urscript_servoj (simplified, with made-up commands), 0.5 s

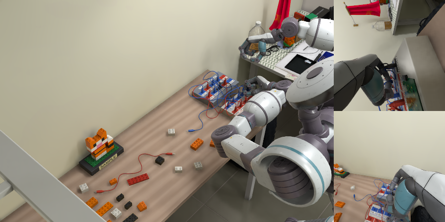R joints 91 91 -58 115 106 -47 31, 636 -397 272, 0 57 -82, 100 1 0, 7, tips 25 39 133, 26 77 135, 9 54 93. L joints 85 -19 -90 79 -14 -94 17, 647 -406 67, 73 51 -46, -60 79 -8, 0, tips 24 -45 134, 27 -69 137, 9 -56 79. Torso joints 422. Camera -244 1157 1560, 50 -54 -68, -74 -67 -1
right: servoj([1.5880, 1.5840, -1.0082, 2.0036, 1.8557, -0.8155, 0.5328])
right: rq_move(240)
right: set_thumb([0.025, 0.039, 0.133])
right: set_index([0.026, 0.077, 0.135])
right: set_middle([0.009, 0.054, 0.093])
left: servoj([1.4901, -0.3297, -1.5630, 1.3840, -0.2508, -1.6351, 0.3043])
left: rq_move(255)
left: set_thumb([0.024, -0.045, 0.134])
left: set_index([0.027, -0.069, 0.137])
left: set_middle([0.009, -0.056, 0.079])
set_torso([0.422])

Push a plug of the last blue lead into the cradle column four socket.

right: set_thumb([0.025, 0.038, 0.133])
left: servoj([1.4947, -0.3302, -1.5618, 1.3874, -0.2452, -1.6357, 0.2916])
left: set_thumb([0.025, -0.054, 0.129])
left: set_index([0.029, -0.058, 0.131])
left: set_middle([0.009, -0.056, 0.078])
